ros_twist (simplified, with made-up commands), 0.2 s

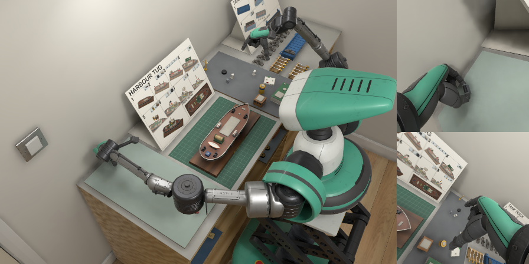R 468 -346 256, 1 1 -100, 100 -1 1, 72, tips 15 -12 123, 15 106 124, 6 44 74, -9 40 66, -21 39 60. L 742 305 29, -1 -1 -100, -90 44 0, 12, tips 15 -26 124, 16 -63 126, 7 -43 67, -10 -40 60, -21 -40 54. Base. Camera 26 771 1155, 35 -53 -77, -84 -55 0

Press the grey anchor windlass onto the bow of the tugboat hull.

right_twist: {linear: {x: 0.000, y: 0.000, z: 0.000}, angular: {x: 0.00, y: 0.00, z: 0.00}}
right_gripper: {position: 0.072}
right_thumb: {thumb_x: 0.000, thumb_y: 0.000, thumb_z: 0.000}
right_index: {index_x: 0.000, index_y: 0.000, index_z: 0.000}
right_middle: {middle_x: 0.000, middle_y: 0.000, middle_z: 0.000}
right_ring: {ring_x: 0.000, ring_y: 0.000, ring_z: 0.000}
right_little: {little_x: 0.000, little_y: 0.000, little_z: 0.000}
left_twist: {linear: {x: -0.060, y: -0.037, z: 0.103}, angular: {x: 0.00, y: 0.01, z: 0.04}}
left_gripper: {position: 0.000}
left_thumb: {thumb_x: 0.000, thumb_y: 0.000, thumb_z: 0.000}
left_index: {index_x: 0.000, index_y: 0.000, index_z: 0.000}
left_middle: {middle_x: 0.000, middle_y: 0.000, middle_z: -0.009}
left_ring: {ring_x: 0.001, ring_y: -0.004, ring_z: -0.012}
left_little: {little_x: -0.001, little_y: -0.006, little_z: -0.010}
cmd_vel: {linear: {x: 0.000, y: 0.000}, angular: {z: 0.00}}
